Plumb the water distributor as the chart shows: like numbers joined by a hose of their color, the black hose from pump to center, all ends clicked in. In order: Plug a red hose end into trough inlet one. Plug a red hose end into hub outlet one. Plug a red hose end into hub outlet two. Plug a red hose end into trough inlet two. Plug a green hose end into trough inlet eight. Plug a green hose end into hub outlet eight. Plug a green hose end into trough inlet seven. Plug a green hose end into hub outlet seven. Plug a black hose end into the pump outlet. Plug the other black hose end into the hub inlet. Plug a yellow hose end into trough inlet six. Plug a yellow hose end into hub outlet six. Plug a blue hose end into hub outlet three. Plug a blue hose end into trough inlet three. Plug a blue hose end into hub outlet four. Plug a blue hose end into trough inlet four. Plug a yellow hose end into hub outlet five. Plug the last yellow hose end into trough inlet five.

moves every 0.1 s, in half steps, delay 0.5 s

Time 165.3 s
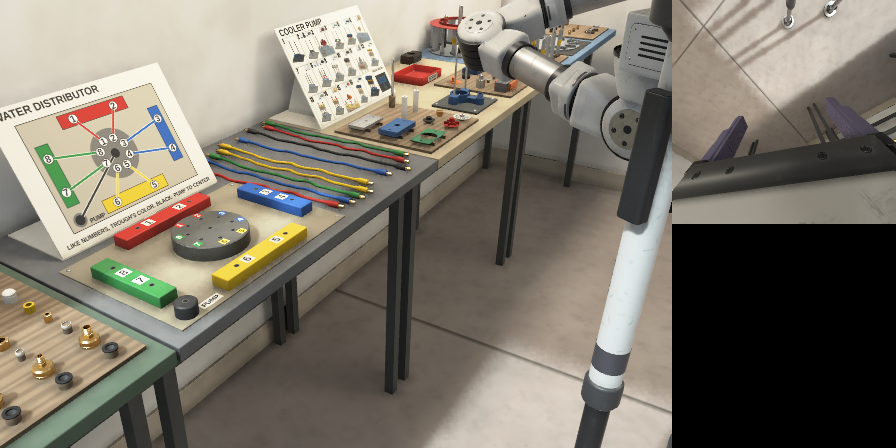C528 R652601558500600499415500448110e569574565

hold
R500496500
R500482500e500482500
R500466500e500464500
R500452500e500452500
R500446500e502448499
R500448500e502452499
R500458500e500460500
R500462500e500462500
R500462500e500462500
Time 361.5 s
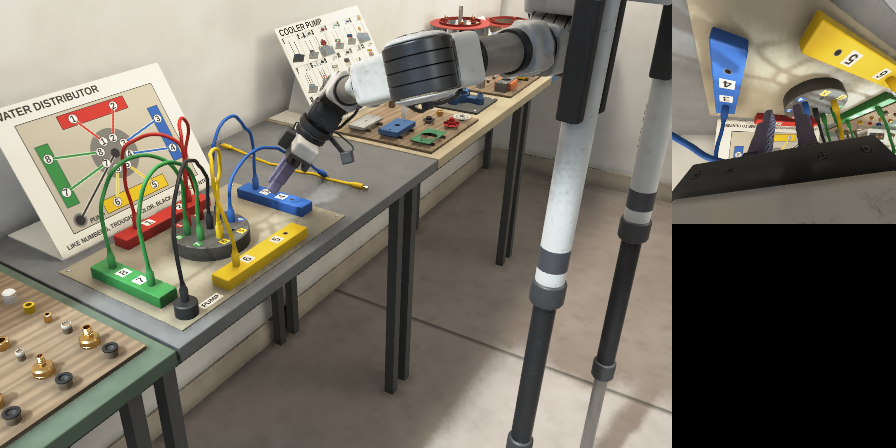C528 R467640549443582499508504400026e526560469

R538500566509472476500
R531508563510472478500
R520510562512472477500e480530546
R514514561513472479500
R507514561514472480500
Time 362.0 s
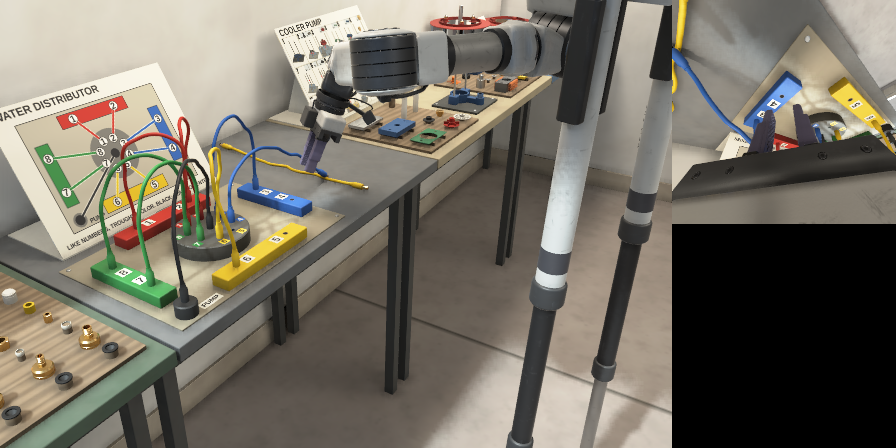C528 R484637566467594492533503406026e515563484

R502516559515472482500
R497520559515470482500
R494522559515470482500
R494522559515472482500e496532530
R494518554516474484500
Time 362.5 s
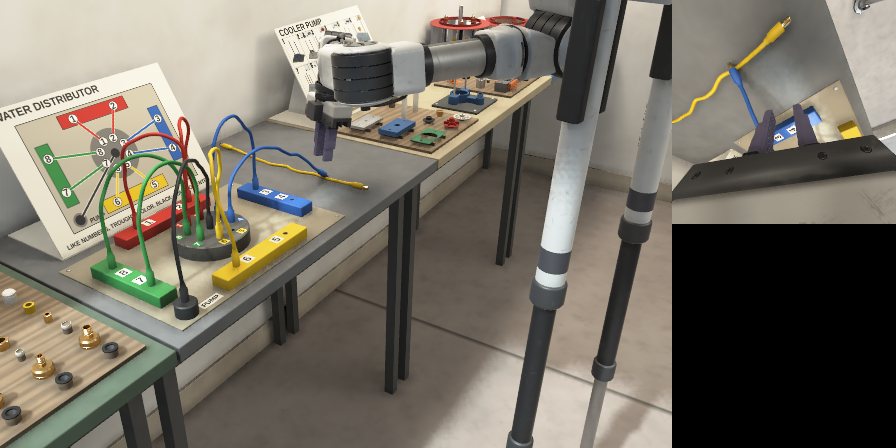C528 R491639583489599495556502418026e508571497

R497512534510482490500
hold
hold
R500498500
hold
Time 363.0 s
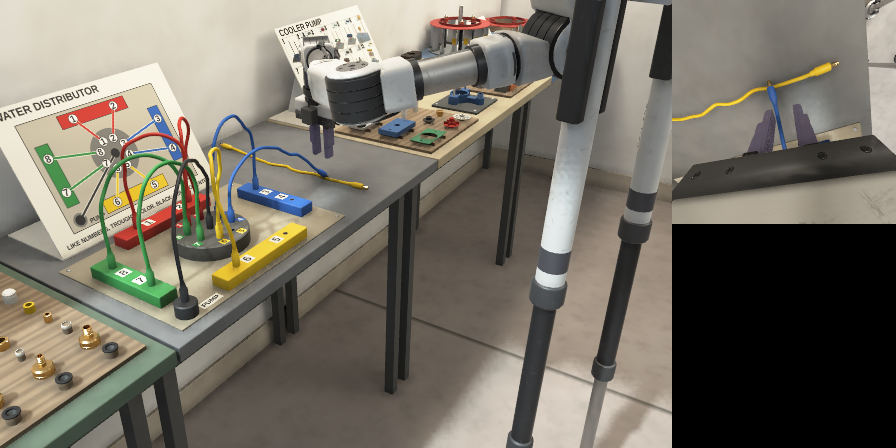C528 R490644599506600508576501436026e507581507

hold
hold
R498522501
R497544502501498502500
R498550501
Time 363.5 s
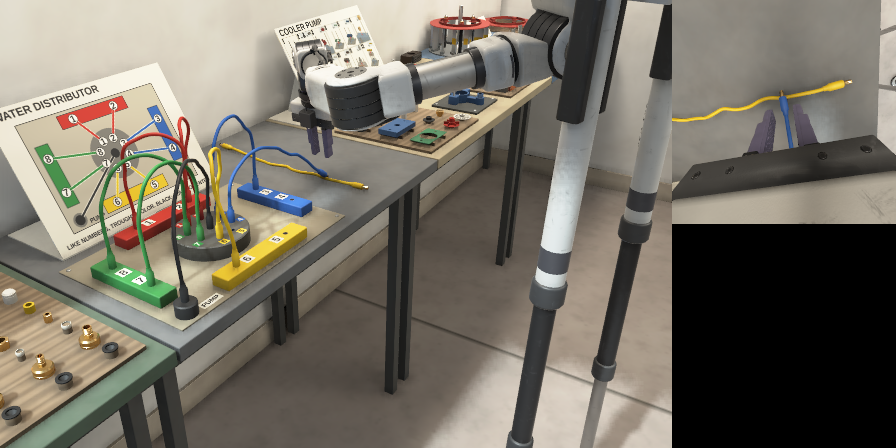C528 R490645603510599513581500442026e506584509

R498540501
R498532501
R500526500
R500516500
hold
hold
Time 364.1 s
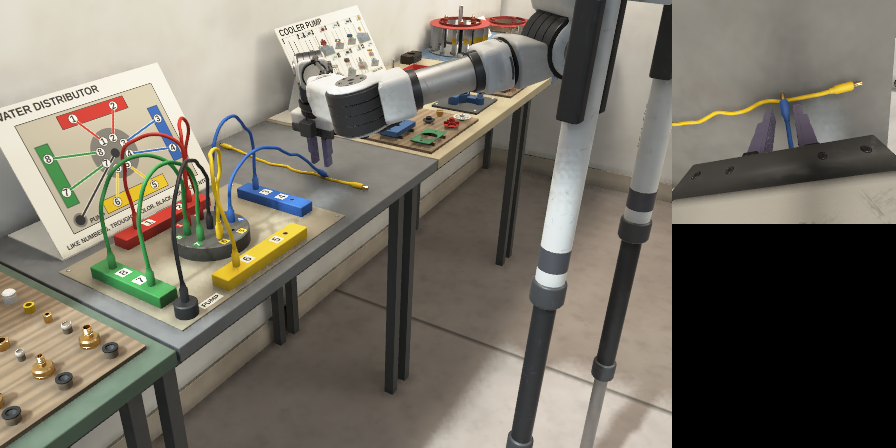C528 R489652604509599513582500443026e507587510

R502500499500500500474
hold
R500500500
hold
hold
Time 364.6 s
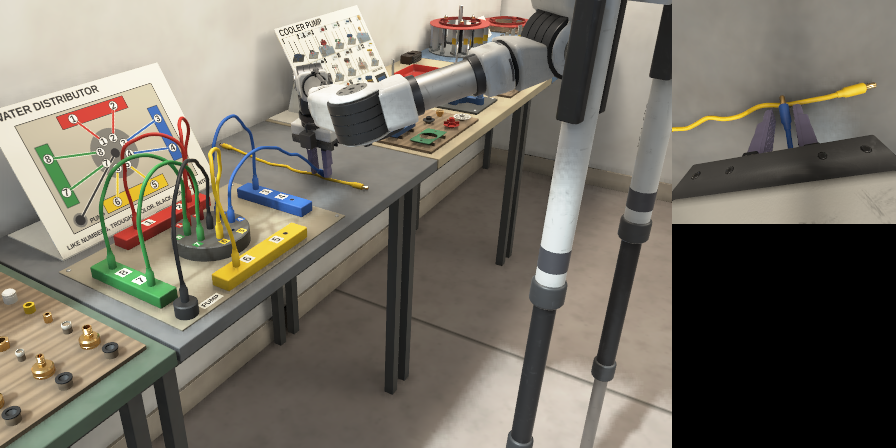C528 R489657604509599513582500443026e508591510

hold
hold
hold
R500460496491502508500e487456510
R498424488479504516500
R490428471472506523500
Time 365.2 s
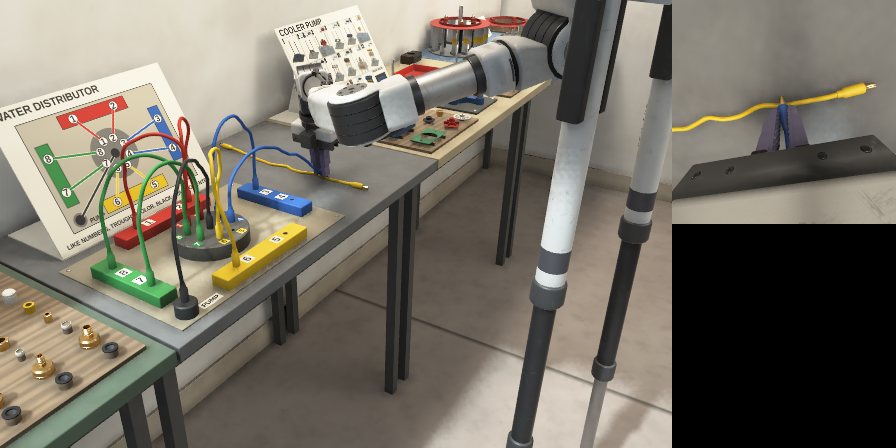C528 R489657604509599513582500443012e508591510

R487460452470506524500
R481480439470506524500
R479486436470506524500
R481490435468506525500e497454499
R481490435468506525500e499456498
R481488435470506524500e500460500
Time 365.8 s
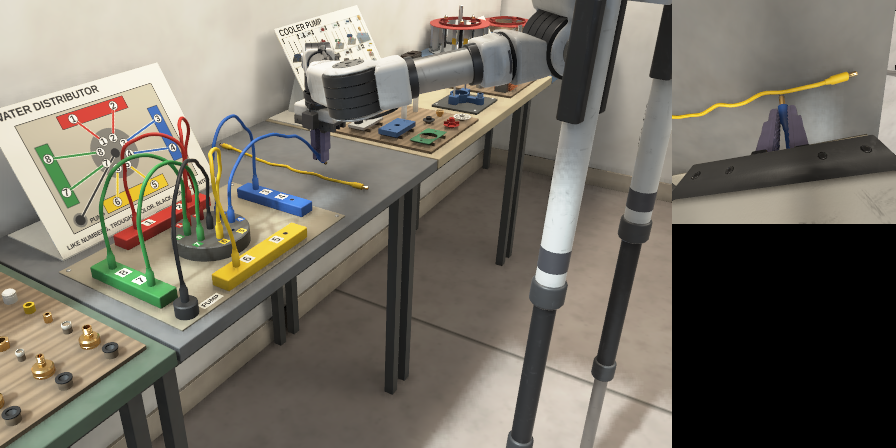C528 R489646601499600501580502440012e505579512

R479490436470506524500e500466500
R478494437471506526500e500472504
R474498439471506526500e500474507
R467514443473506522500
R463522452478504517500
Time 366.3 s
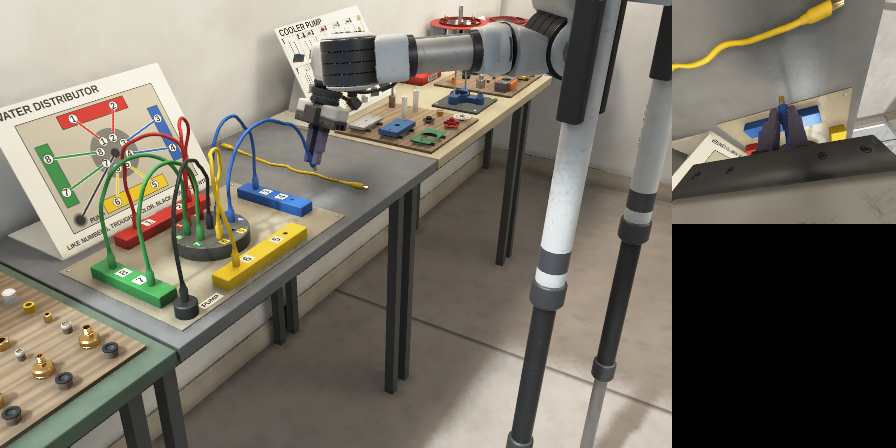C528 R484643584476594475576502435012e504568512

R476518470485502511500
R491506489
hold
R500500500
hold
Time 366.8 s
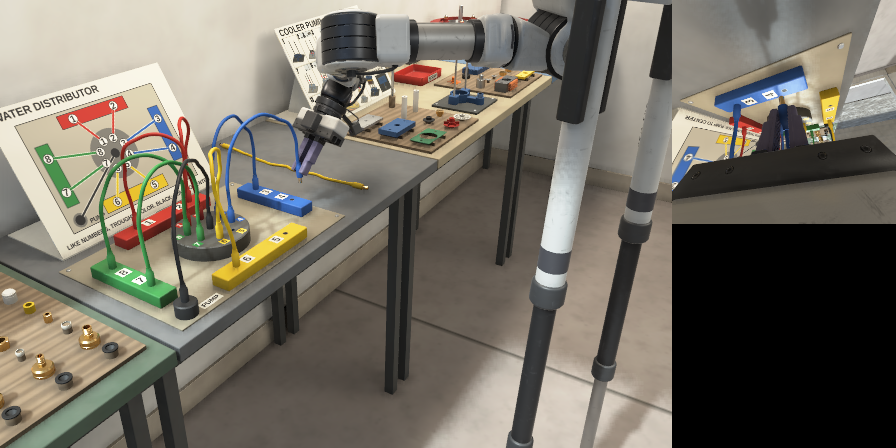C528 R477643568455577454572501431012e504561512

hold
R501510502
R503518501
R503522501
R501516502
R500510500
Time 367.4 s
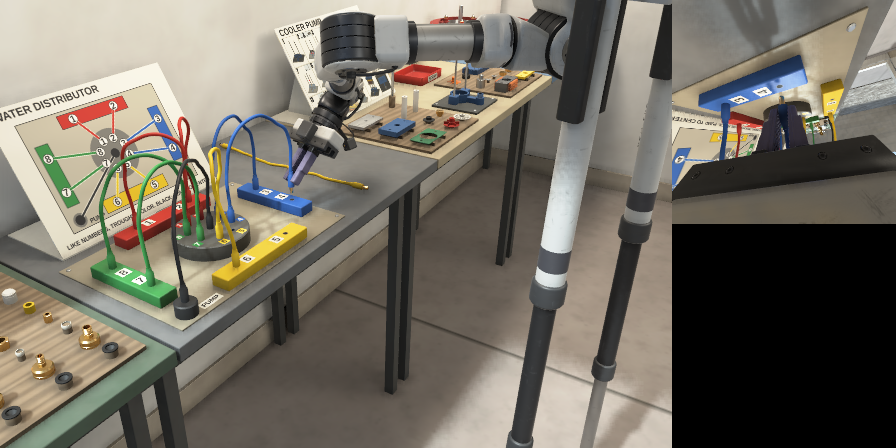C528 R474645564451571450572500430012e504562513

R500506500
R499504498e500496500
R496504498e500496500
R497508499e497502502
R500512500e499506503
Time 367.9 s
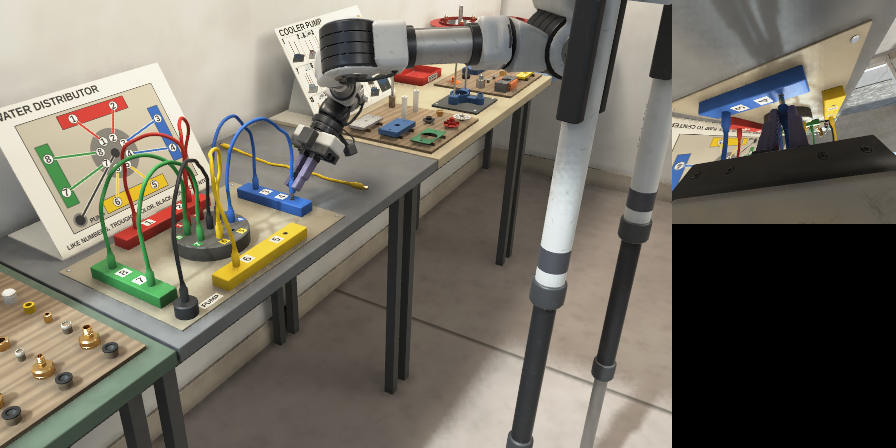C528 R474649564451571450572500430012e504565514

hold
R501508502
R501504502501500497500
hold
hold
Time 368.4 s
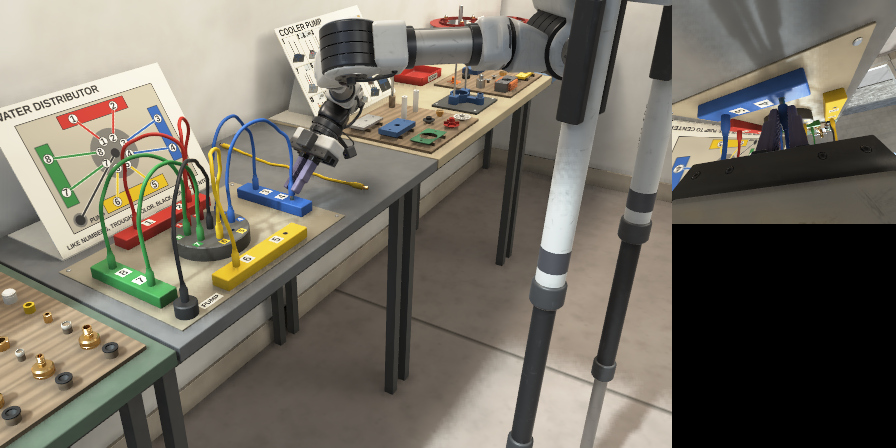C528 R474650564451572450572500430012e504565514

R500508500
R498512501
R498518501
R498522501
R498520501
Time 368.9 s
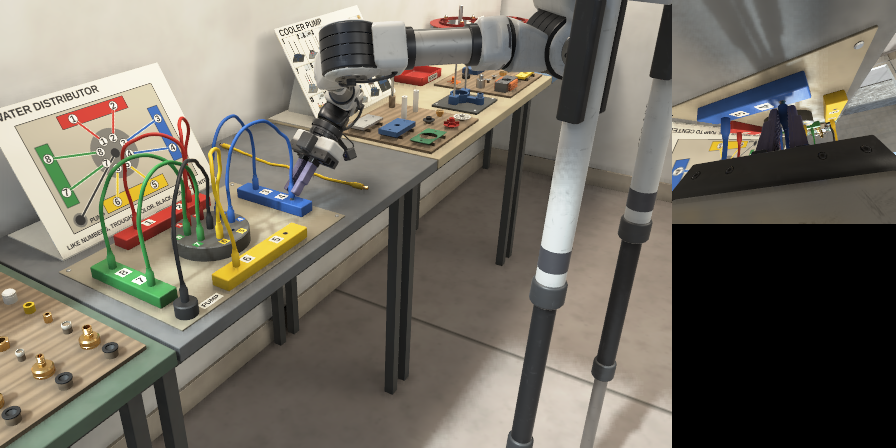C528 R474651564452572450572499430012e504566515

R498516501502500499500
R498512501
R498508501
R498502501
R498500501
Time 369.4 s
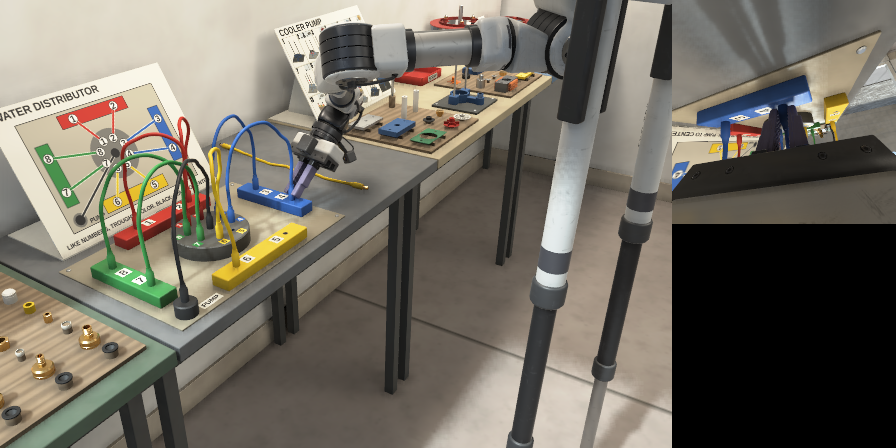C528 R474653564452571449572499431012e504567515

R498498501
hold
hold
R498498501501500502514
hold
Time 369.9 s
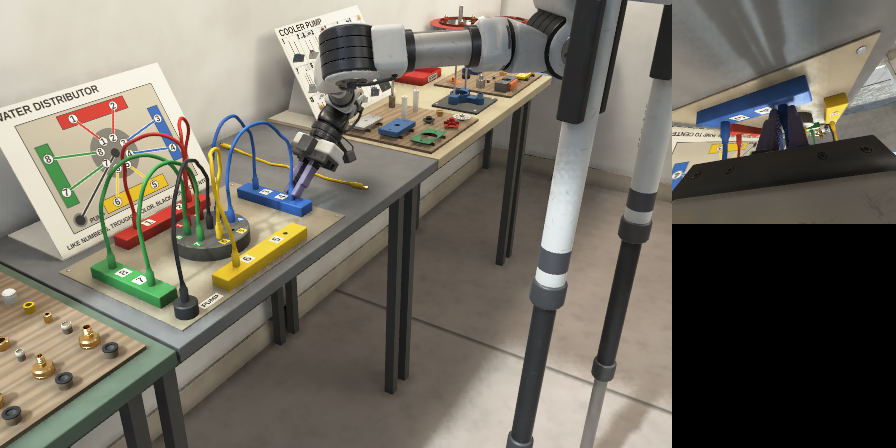C528 R474653564452572449572499431012e504567515

hold
hold
hold
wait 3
R522472522500504496500e499480510
R542448545502508487500e498472517
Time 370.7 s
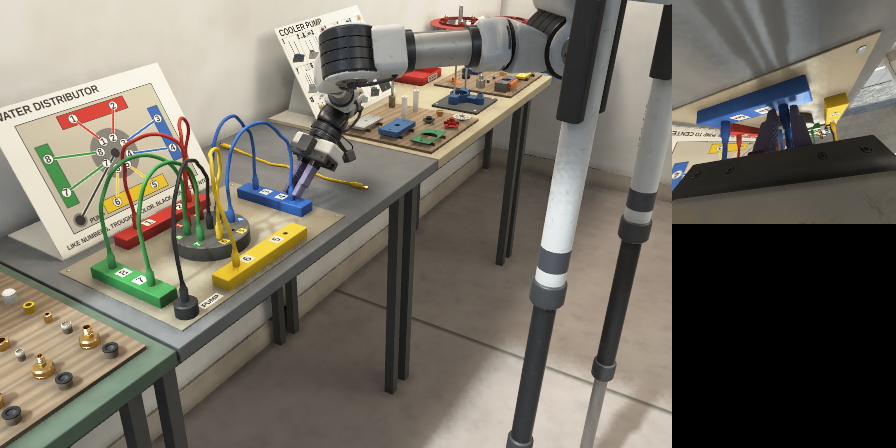C528 R474652564452572450572499431025e504567515

R541450548504512479500e500472512
R530470536505516472500
R519482529506518467500
R518488527508518466500
R517490525506518467500
R516492523506518467500
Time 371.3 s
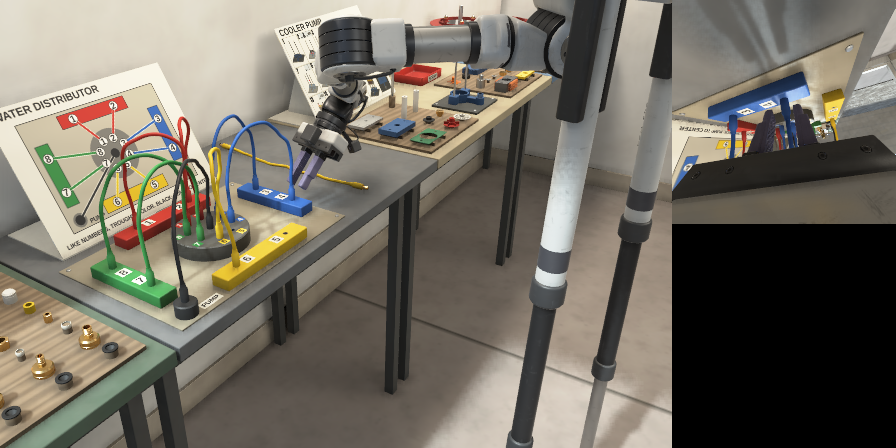C528 R478647568453574452570497429026e504564516

R515494522506518467500
R516496521506518467500
R515498519507518468500
R515500519509518467500
R514502520508518466500e500512500
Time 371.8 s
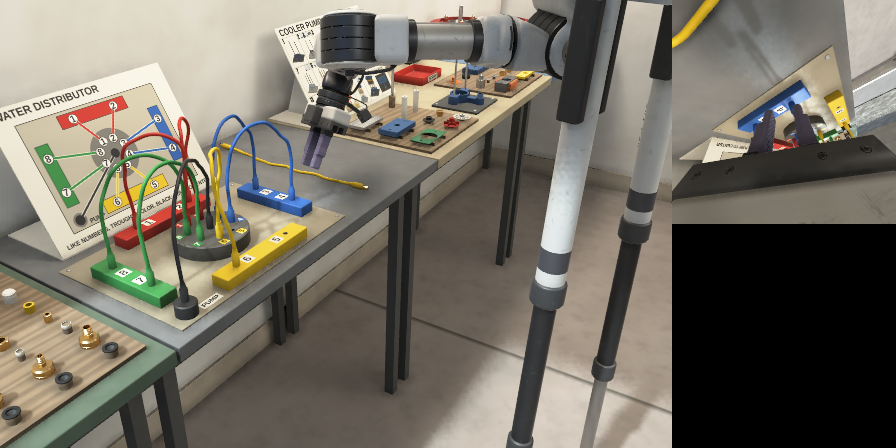C528 R484641577469587463555484418026e504561514

R514502520506518467500e498516508
R516504521506520467500e497520511
R518508520506520467500
R515508519507518468500
R514508517507518468500
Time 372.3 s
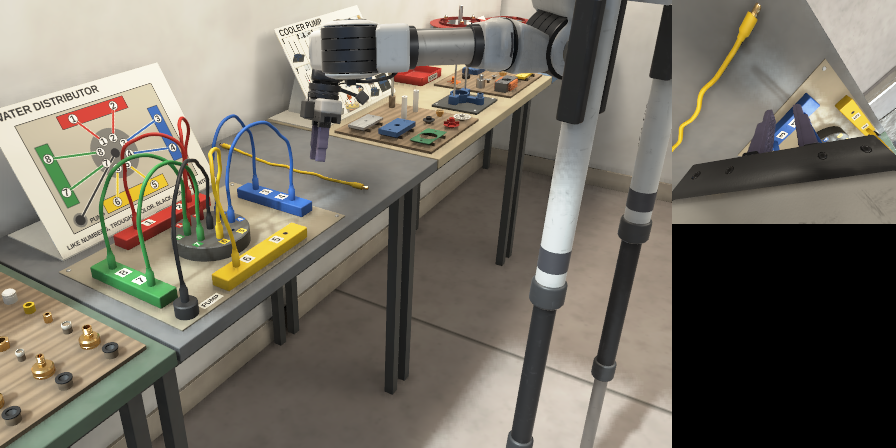C528 R488640582491596472534477409026e504565511

R515512514506518467500
R514514517506518467500
R514514517506518467500
R516514516507518468500
R515514514507518468500
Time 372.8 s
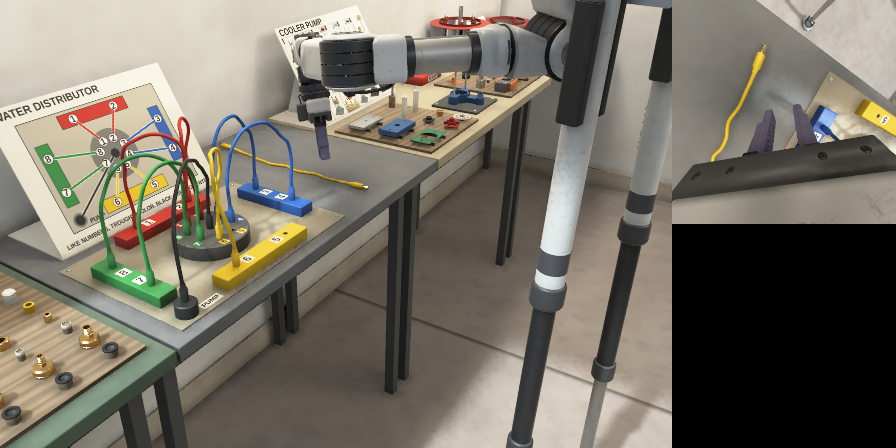C528 R492641587516596478510476403026e504570514

R513514515506518467500e501512541
R513514515506520467500e501502546
R513514515507520468500e502506547
R514514513507518468500e501508550
R511512512505516469500e504502551
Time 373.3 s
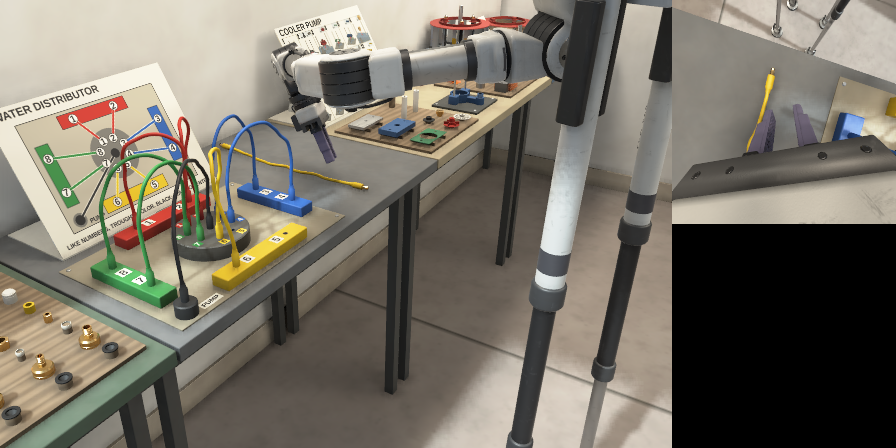C528 R496644592541589479487483402026e504579521

R507506508503510482500e500498537
R502502503501504495500
hold
R500500500500500500500
hold
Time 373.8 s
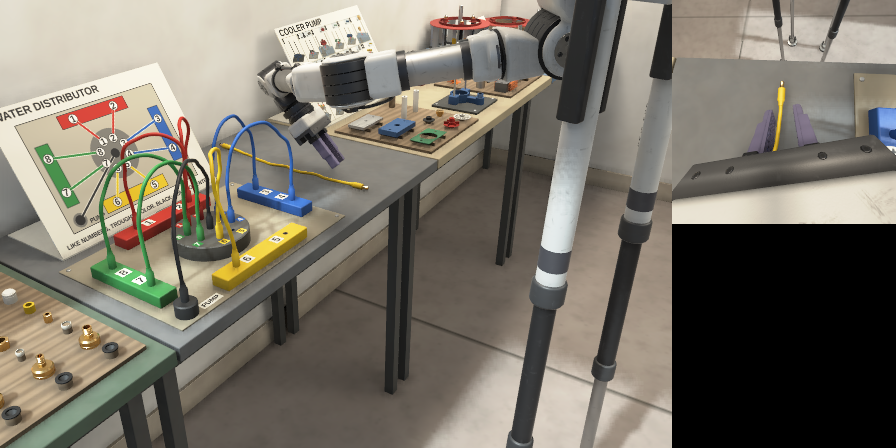C528 R500648596562575476467497406026e504582533

hold
hold
R524514489500512500500
R544528480500524500500
R547536478502526499500
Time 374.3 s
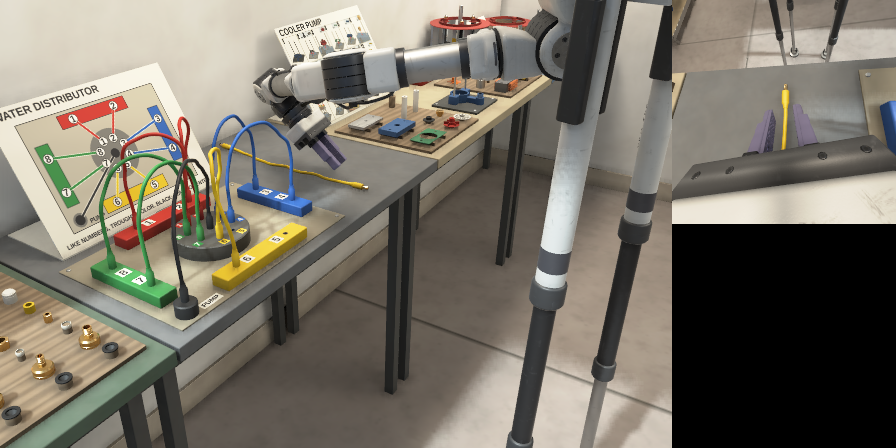C528 R500649597567570474462502407026e504582537

R534536483503518501500
R521534488500510500500
R510530494e504510502
R504518500500500500500e502502503
hold
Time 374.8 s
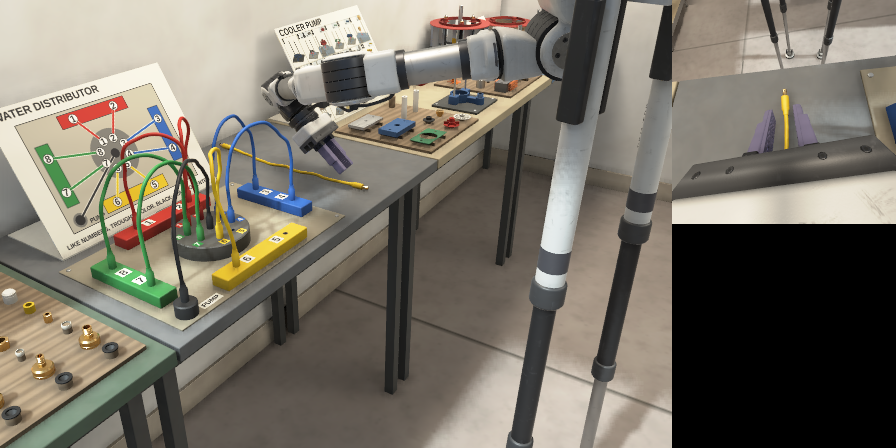C528 R505652595564570469455502411026e504583536

hold
R500500500500500500474
hold
hold
hold
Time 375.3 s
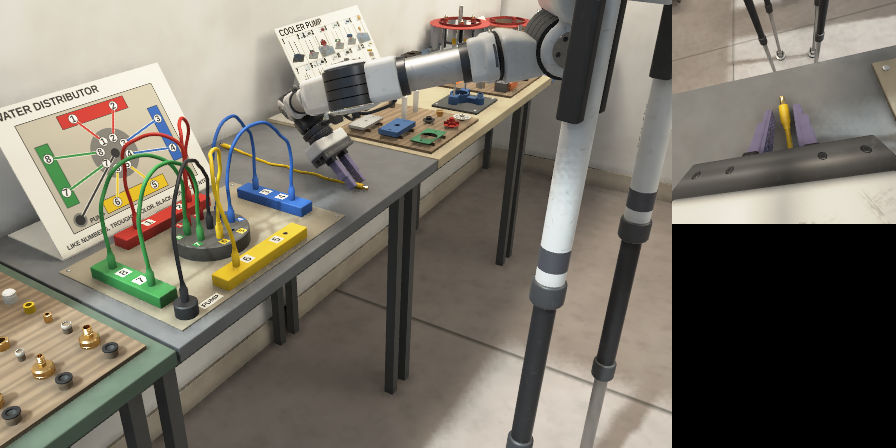C528 R510659592561570464447502415026e505586535

hold
hold
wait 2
R497456499501502506500
R495414499501504513500e486426480
R490410494502508524500e486398483
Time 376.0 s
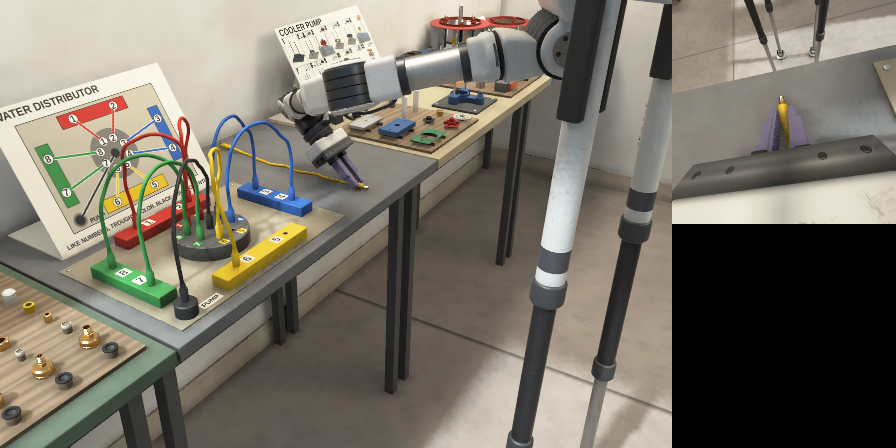C528 R510659592561570464447502415012e505586535

R489434493502510531500e491406484
R487450494502512536500
R485452495502512536500
R486450496503512537500
R488450495503512537500
R486450496503512537500
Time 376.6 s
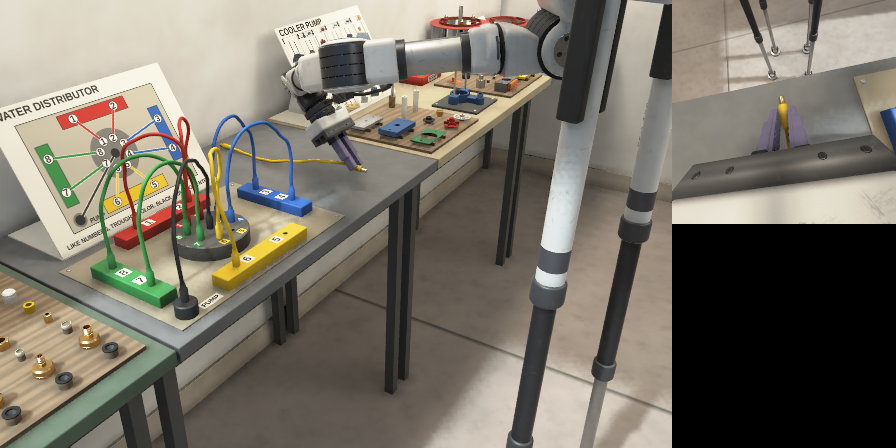C528 R509647592553576463445498417012e503574532

R485450495502512536500e511434491
R485450495502512536500e511442491
R485450495503512537500e511454487
R484452493505512536500e513456483
R483452491505512536500e517448481
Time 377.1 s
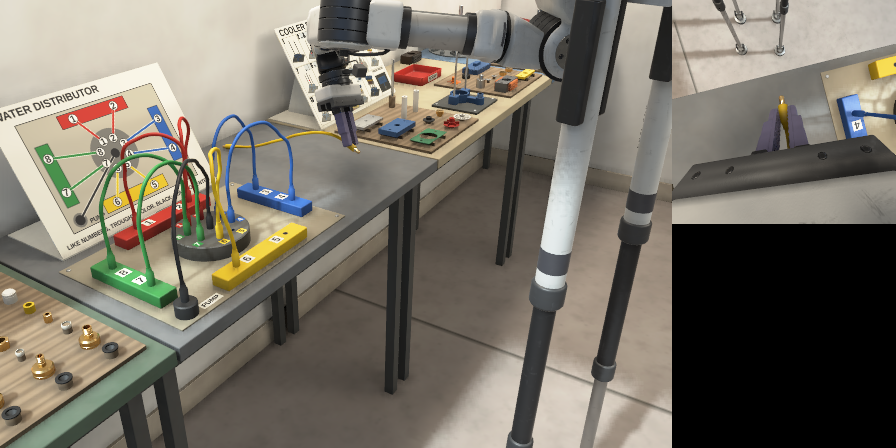C528 R506634590520590460440479423012e504555528

R481452488505512536500e516456479
R479454484506510538500e512472472
R476458479509508536500e507494459
R474462475512508537500e508498449
R472468468514506536500
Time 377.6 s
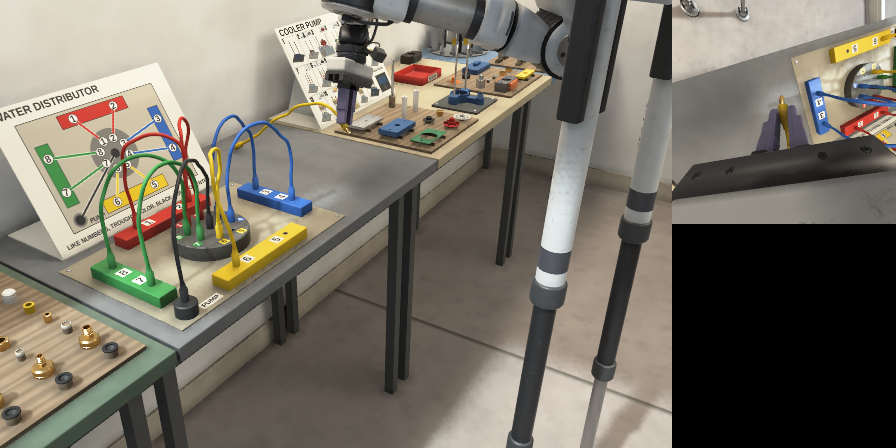C528 R502621588485591462442461428012e507541524

R468472461515506535500e515498434
R462482450519504533500e515520413
R456492440524502530500
R452506428529500527500
R449516419532500523500
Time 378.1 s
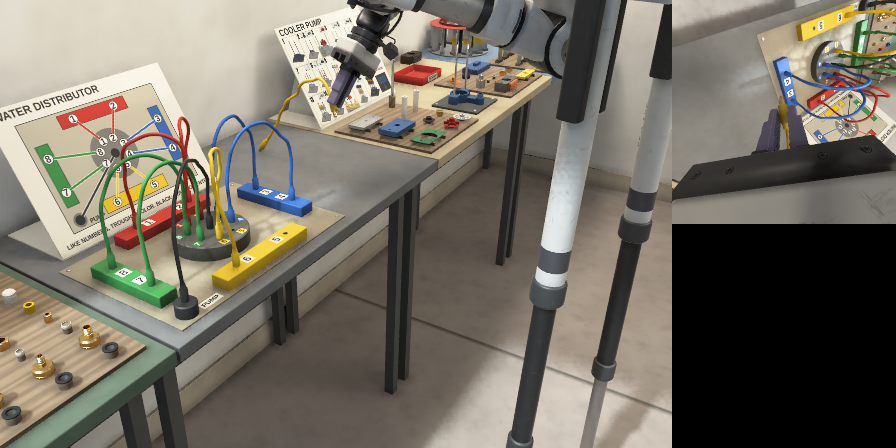C528 R497609583452583471451448430012e510535515

R446524413534498520500e570536365
R445528412535498517500e583544372
R441532414535498512500e589554382
R438538416533498509500e589562398
R434544420531498501500e582560421
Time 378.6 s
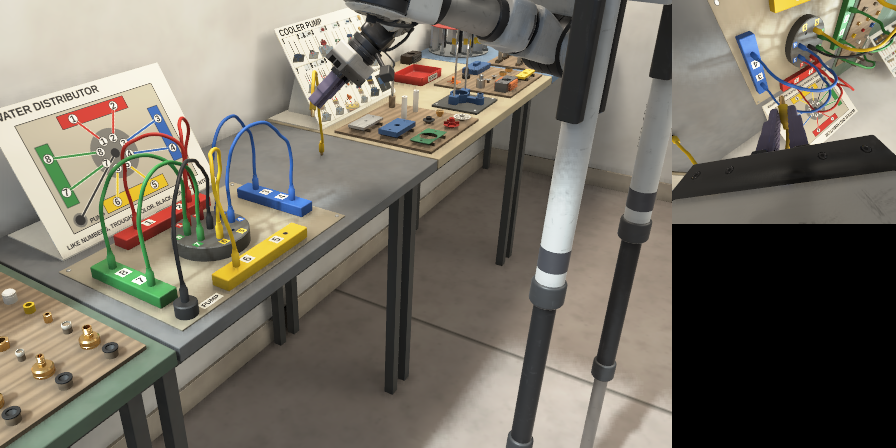C528 R486606569429570487465450421012e516538492

R431554429528498496500e566556442
R428560438524498486500e538534469
R428568447520500479500e511516491
R433574455517500477500
R443576466513500479500
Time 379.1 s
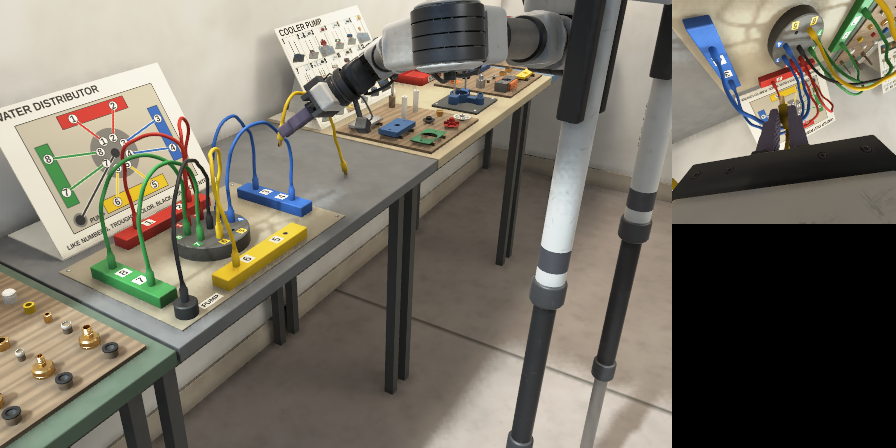C528 R471613547420560505473472408012e537550460

R464574481508500486500
R486568492503500494500
R497544499
hold
hold
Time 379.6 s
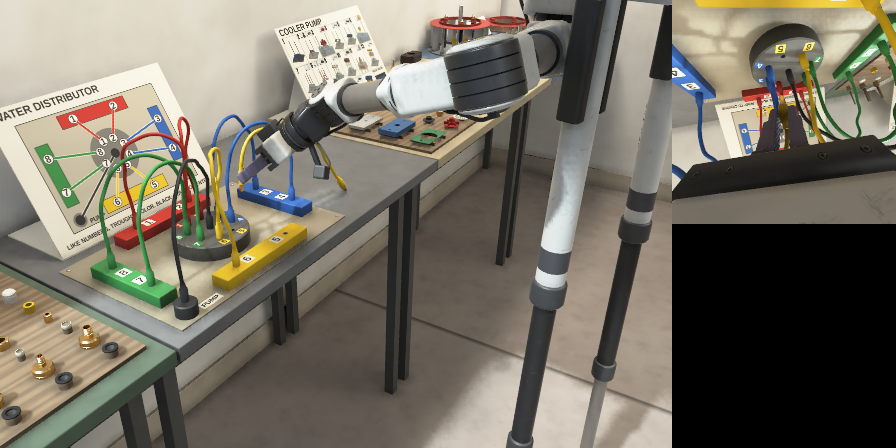C528 R452630531428567517472495404012e545559453

hold
hold
hold
hold
R502508499e498500501
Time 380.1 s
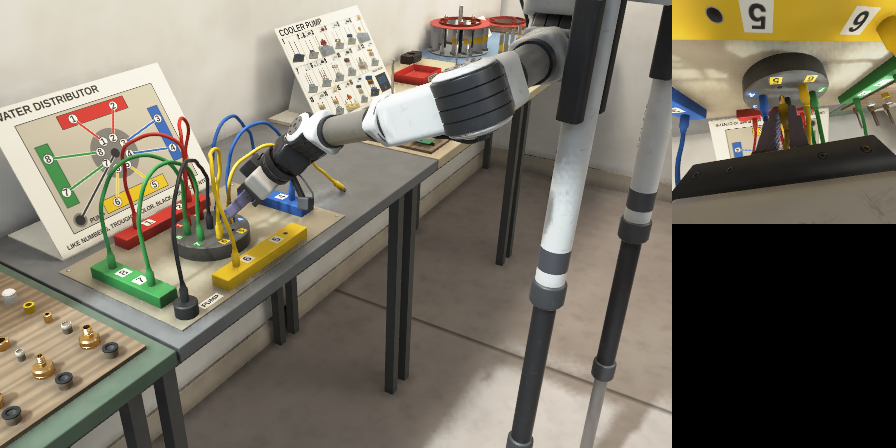C528 R447643528432571520472501404012e542567454

R502516499
R502520499
R503516501
R501510502
R500506500
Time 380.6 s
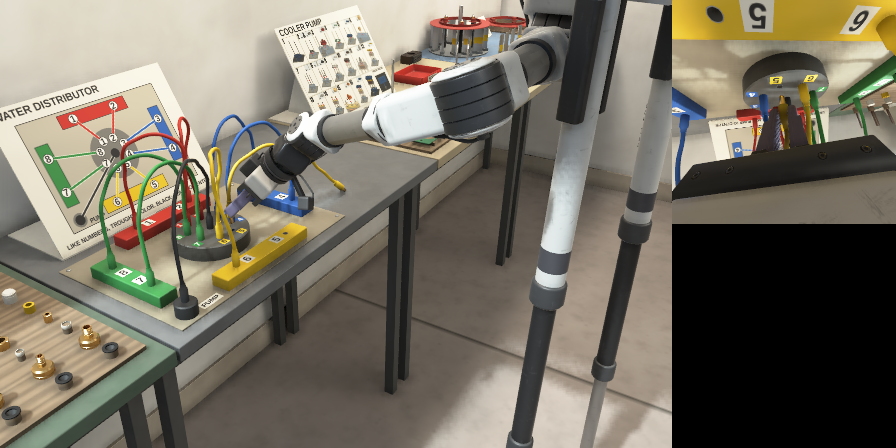C528 R448643528432571520472501404012e542567454

R497504502
R497504502
R497508502
R498512501
R498510501
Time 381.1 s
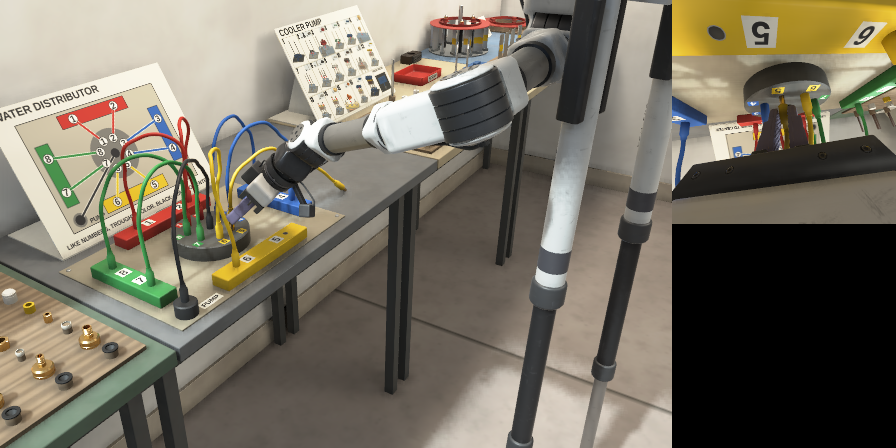C528 R448647528432571520472501404012e542569454

hold
R498504501
hold
hold
hold
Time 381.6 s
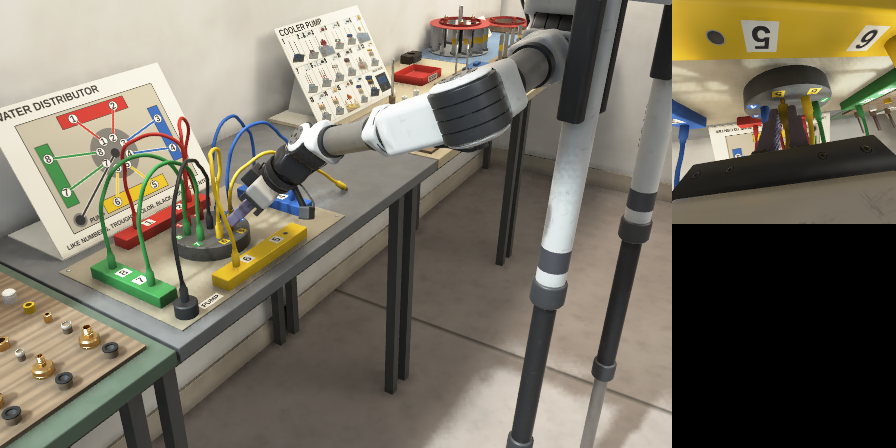C528 R448648528432571520472501404012e542570455

R498508501
R499514498
R499518498
R499522498
R498522501
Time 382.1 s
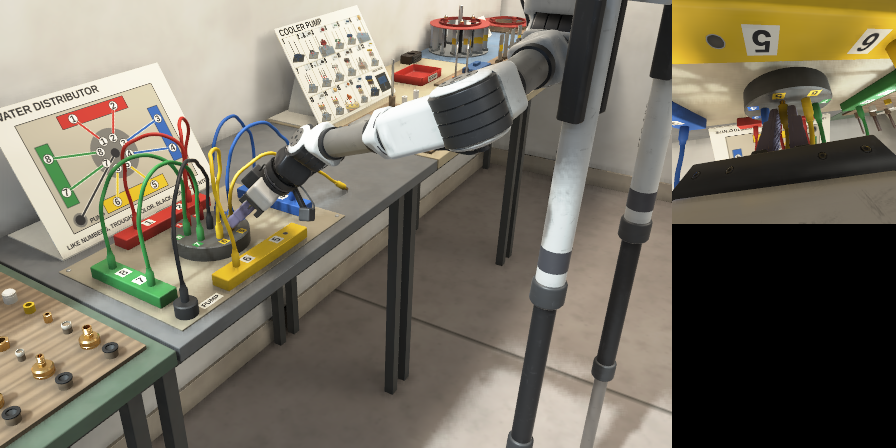C528 R448648528432571520473501404012e542571455

R498518501
R498512501
R499506498
R499502498
R499500498
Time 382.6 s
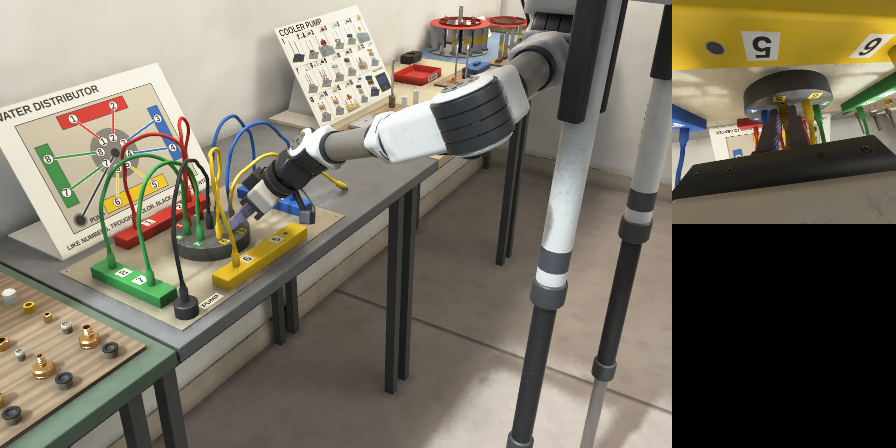C528 R448650528432570520472501404012e542573454

hold
R500498500
hold
hold
hold
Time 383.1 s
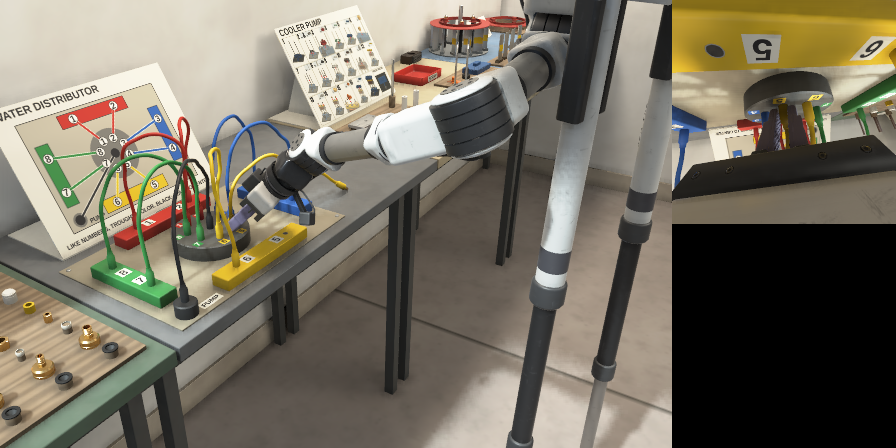C528 R448650528432570520472501404012e542573454

hold
R499498498500500500514
hold
hold
hold
